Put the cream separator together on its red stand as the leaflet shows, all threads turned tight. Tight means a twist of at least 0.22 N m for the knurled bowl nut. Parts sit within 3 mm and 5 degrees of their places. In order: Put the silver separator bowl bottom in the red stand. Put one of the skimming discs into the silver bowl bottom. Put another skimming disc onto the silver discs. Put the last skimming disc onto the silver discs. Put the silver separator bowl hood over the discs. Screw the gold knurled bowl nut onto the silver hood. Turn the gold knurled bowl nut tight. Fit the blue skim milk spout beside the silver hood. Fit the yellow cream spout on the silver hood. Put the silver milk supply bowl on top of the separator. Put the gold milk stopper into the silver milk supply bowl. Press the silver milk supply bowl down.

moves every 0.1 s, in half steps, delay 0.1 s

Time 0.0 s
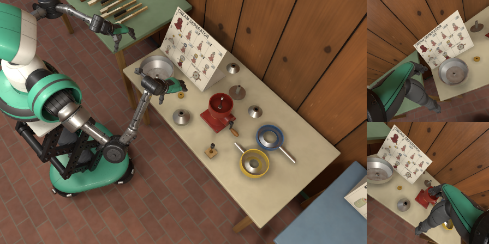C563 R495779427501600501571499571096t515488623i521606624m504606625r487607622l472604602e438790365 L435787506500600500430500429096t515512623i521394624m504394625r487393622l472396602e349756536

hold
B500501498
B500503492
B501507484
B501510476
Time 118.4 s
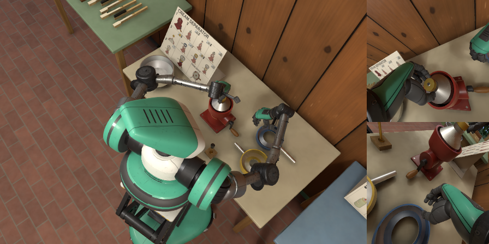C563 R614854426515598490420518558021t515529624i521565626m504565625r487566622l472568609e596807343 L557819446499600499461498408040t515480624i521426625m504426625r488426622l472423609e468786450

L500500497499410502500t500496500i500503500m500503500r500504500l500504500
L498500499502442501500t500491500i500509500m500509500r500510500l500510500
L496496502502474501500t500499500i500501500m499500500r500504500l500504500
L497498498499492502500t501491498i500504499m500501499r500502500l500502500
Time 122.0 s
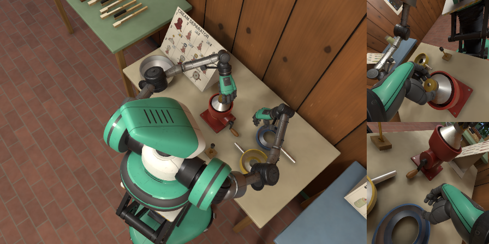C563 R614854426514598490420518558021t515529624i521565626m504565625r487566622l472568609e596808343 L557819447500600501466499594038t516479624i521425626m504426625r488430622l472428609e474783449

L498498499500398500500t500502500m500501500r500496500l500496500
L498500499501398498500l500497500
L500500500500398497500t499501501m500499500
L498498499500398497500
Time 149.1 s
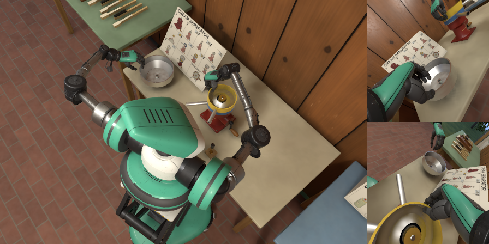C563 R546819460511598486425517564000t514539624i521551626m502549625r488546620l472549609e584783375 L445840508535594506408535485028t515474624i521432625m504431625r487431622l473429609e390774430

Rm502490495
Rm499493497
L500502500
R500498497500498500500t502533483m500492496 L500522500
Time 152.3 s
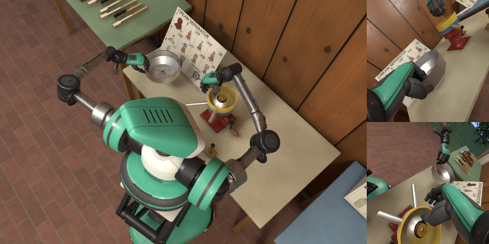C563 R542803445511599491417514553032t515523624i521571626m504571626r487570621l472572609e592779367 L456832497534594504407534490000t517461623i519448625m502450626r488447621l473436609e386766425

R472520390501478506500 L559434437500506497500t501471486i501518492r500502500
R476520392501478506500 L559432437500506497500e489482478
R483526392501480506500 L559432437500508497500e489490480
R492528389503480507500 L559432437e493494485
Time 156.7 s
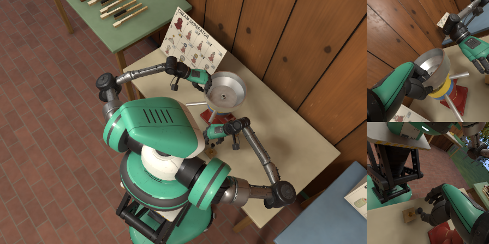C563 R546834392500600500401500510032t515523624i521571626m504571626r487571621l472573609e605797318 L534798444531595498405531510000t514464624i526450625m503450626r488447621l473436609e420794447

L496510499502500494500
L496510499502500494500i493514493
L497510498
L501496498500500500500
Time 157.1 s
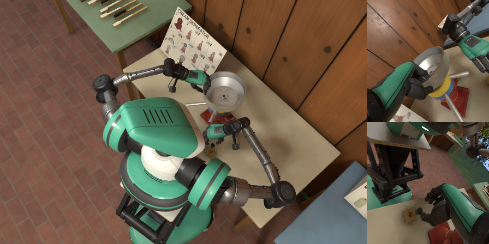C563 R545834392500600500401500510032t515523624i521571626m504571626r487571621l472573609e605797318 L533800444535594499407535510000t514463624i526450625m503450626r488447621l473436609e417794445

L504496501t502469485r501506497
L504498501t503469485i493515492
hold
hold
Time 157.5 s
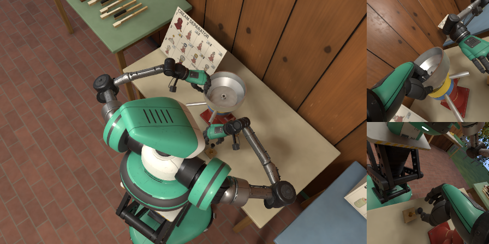C563 R546834392500600500401500510032t515523624i521571626m504571626r487571621l472573609e605797318 L533800444534594498407534510000t514463624i525450625m503450626r488447621l472436609e417794446

hold
L502486501500502503500
L502472504498502506500t504469485i494517491m502510494l501501500
L502470514499500504500
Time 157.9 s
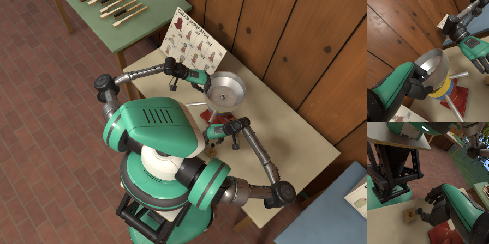C563 R545834392500600500401500510032t515523624i521571626m504571626r487571621l472573609e605797318 L533799444533594498406533511000t514463624i525449625m503450626r488447621l472436609e418794446

L502478521500500503500
L501488516
L499494504500500500500
hold
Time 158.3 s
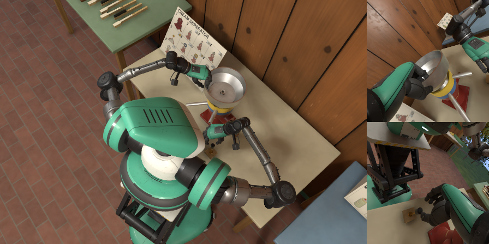C563 R546834392500600500401500510032t515523624i521571626m504571626r487571621l472573609e605797318 L533795447529596497405529511000t514463624i523449625m502450625r488448621l473437609e422793448

hold
Lt505469485m503511493l499500500
hold
L500498500
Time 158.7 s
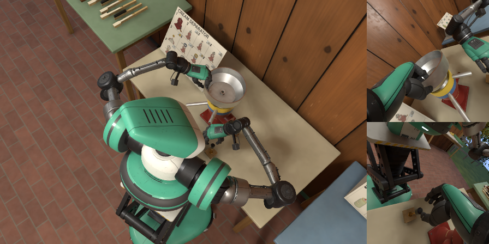C563 R546834392500600500401500510032t515523624i521571626m504571626r487571621l472573609e605797318 L533795447529596497405529511000t514463624i523449625m502450625r488448621l473437609e422793448

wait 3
L500496497500500497500
L501498496498500496500
L502498494
L500498493498500496500
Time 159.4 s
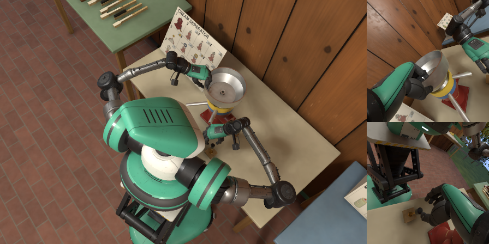C563 R546834392500600500401500510032t515523624i521571626m504571626r487571621l472573609e605797318 L534795447529596497405529511000t514463624i523449625m502450625r488448621l472437609e422793448

L502500494498500496500
L500504497
L498508499
L500508500
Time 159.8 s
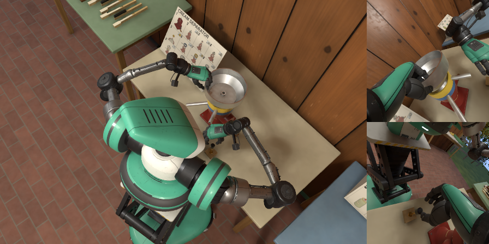C563 R546834392500600500401500510032t515523624i521571626m504571626r487571621l472573609e605797318 L534796445530595495405531510000t514463624i523449625m502450625r488448621l472437609e422794448

L500510500500500497500
L497510500499500494500t506469485i497519491m503511494r501506497l500501500
L496508499500498493500
L496508499501498491500i498518491
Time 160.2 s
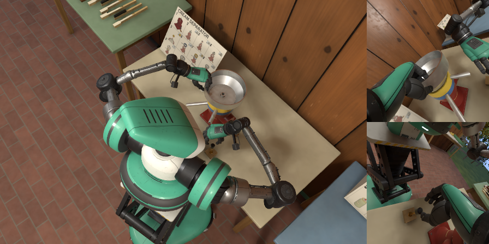C563 R546834392500600500401500510032t515523624i521571626m504571626r487571621l472573609e605797318 L534798446531595495406532510000t514463624i522449625m502450625r488448621l472437609e420795447

L496508499500500493500i500514493
L494510501500500493500
L494508501499500494500
hold
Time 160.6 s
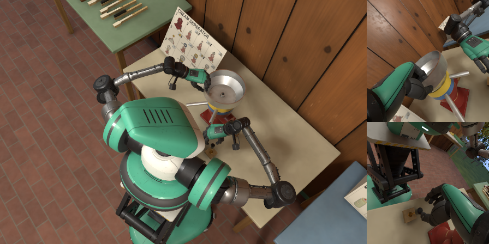C563 R546834392500600500401500510032t515523624i521571626m504571626r487571621l472573609e605797318 L533801445535593495407536510000t515462623i519449625m502450626r488448621l472438609e417795445

hold
R504514501 L501498498
R509528501 L502500497t503479491i500510496m503509495r500504498
R509534501 Lt501492498i500503499m501503499r500501499
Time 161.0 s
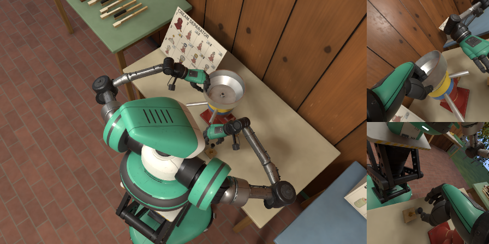C563 R546835392500600500401500510032t515523624i521571626m504571626r487571621l472573609e605797318 L533801445536593495407537510000t515462623i519449625m502450625r488449620l472438609e416796445

R504532501t500503500i500495500m500496500r500498500l500497500 Lt500501500i500499500m499500500r500499500l500499500
R501530498t500505500i500493500m500494500r500495500l500495500 Lt500501500i500499500m499499500r500498500l500498500
R500524500t500505500i500493500m500494500l500495500 Lt500499499i500500499m500500499r501500500l500499500
R500512500t500505500i500493499m500494499r500495500l500495500 L498498499t500499499m500500499r500499500l500499500
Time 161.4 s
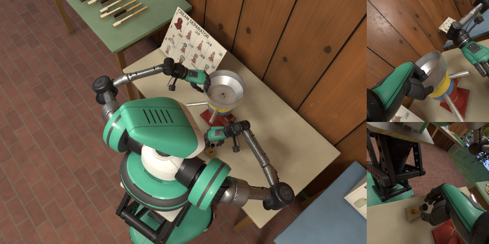C563 R547842393500600500401500510029t515525624i521568626m504569626r487569621l472571609e604799317 L533801445537593495408537510001t515464624i519448625m502449626r488448621l472437609e416796444

Rt500504500i500493499m500494499r500495500l500496500 Lt500503499i500496500m499496499r500496500l500496500
Rt500501500i500496500m500495500r500495500l500495500 L500496500t500510500i501488500m499489499r500489501l500490500
Rt500499500i499500500m500496500r500495500l500496500 Lt500514501i501485501m500485500r500491501l500489500
Rt501504499i499497499m500501500r500494500l500494500 Lt500508501i502490501m501490500r500495500l500494500
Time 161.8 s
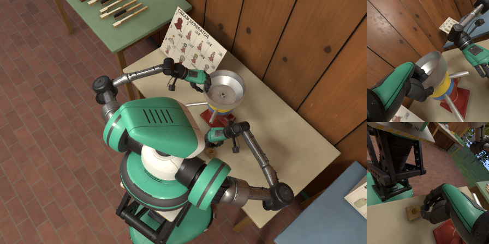C563 R547844393500600500401500510017t515528625i522561626m504560625r487562621l472564609e604799317 L533801445537593495408537510009t515468623i519443624m501445625r487442621l472432609e416796445

Rt501512497i499494498m500500499r500495500l500495500 Lt500501501m501493501r500495500l500499500
Rt501516496i500492498m500499499 Lm502497500r500495500l500502500
Rt501514496m500497498 Ll500504500
R498498499i500490497m500496499r500499500l500499500 L498498499l500504500
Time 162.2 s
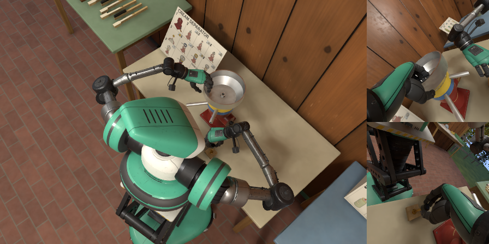C563 R547844393500600500401500510015t515531624i521561626m504561625r487556621l472558609e604799317 L533801445537593495408537510027t515475624i521433625m503433625r487434621l472426609e416796445

R500486500 L498488499
R500470500 L500476500
R500446500500504500500 L500462500
R500424500498508499500 L497452500500500503500
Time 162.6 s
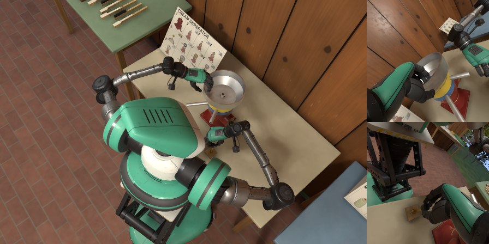C563 R547841393500600500401500510014t514531624i522561626m504560625r487555621l472557609e604799317 L533798445537593495408537510027t515474625i521433625m504432625r487432621l472430609e417795445

R501406498498512499500 L490438508500500510500
R502396501500518500500i499489496m500496498 L476434520503498517500t500502500i500497500m500497500r500497500l500497500
R502392501500520500500t502513496e514458505 L457454536504496525500t500508500i500491500m500492500r500491500l500491500
R500392500500520500500t502515496i499488496m500495498 L442482552505496531500t500511500i500489500m500489500r500489500l500489500
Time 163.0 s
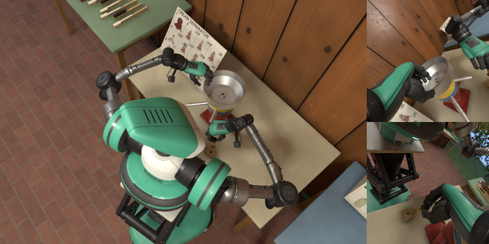C563 R547822393500600500402500520014t514531624i522561626m504560625r487555621l472557609e606793318 L530786447531595496405531509028t515475625i521432625m504432625r487431621l472429609e421790449

R499392502500520500500t503518495 L435502557504496532500
R501394506498520499500 L438510557504496530500i500496500
R506394516498520499500i498488496m501495498 L451510546503496524500
R508396527500520500500 L465508532502498518500
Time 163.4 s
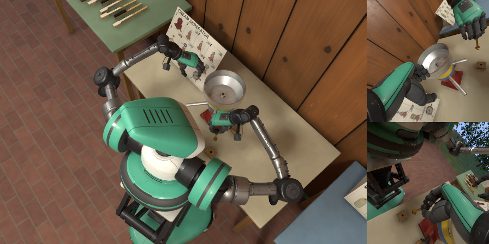C563 R547798393501600500406500534013t515532624i522561626m503560625r487555621l472557609e609784322 L516785459509600499401509507049t515485625i521421625m504421625r487421621l472419609e420784450

R510402541499520502500 L481506516502498511500
R512406552500522500500e496452561
R516416565500522500500
R519426574500520500500
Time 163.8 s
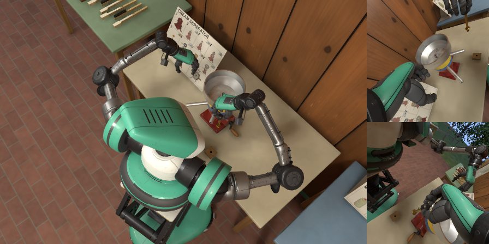C563 R549776401500600500413500549014t515532624i521561626m504560625r487555621l472557609e608776334 L511786463500600500400500505050t515485625i521421625m504421625r487421621l472419609e419783450

R521438585500520500500 L500500500
R523446592501520498500t501516495
R524456598501520498500
R525464600503520500500
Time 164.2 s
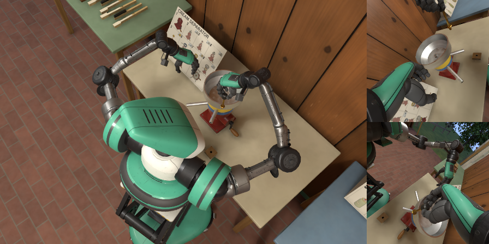C563 R553762419500600499421501561014t515532624i521561626m504560625r487555621l472557609e604766349 L511787463500600500400500505050t515485625i521421625m504421625r487421621l472419609e419783450

R526478602503520500500e466466555
R526498599501520498500e467472547
R519540577501520498500e483502527
R513576548504516498500e504534501
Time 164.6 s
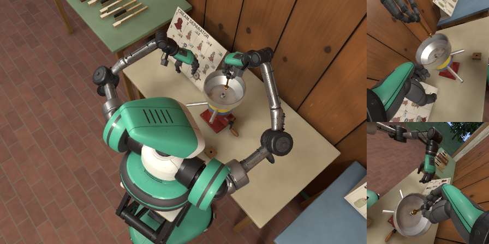C563 R558757440500600499431501572014t515532624i521561626m504560625r487555621l472557609e596759361 L511787463500600500400500505050t515485625i521421625m504421625r487421621l472419609e419783450

R507594522503510500500e517552483
R504590505
R500570497
R498544499
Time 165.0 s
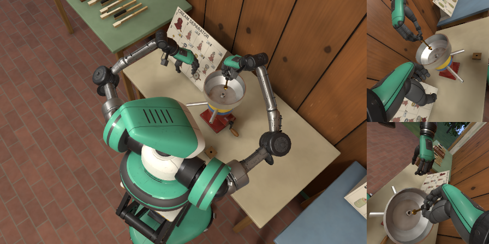C563 R560772447500600499437500578014t515532624i521561626m504560625r487555621l472557609e598767360 L511786463500600500400500505050t515485625i521421625m504421625r487421621l472419609e419783450

R498520499
R500506500
hold
hold
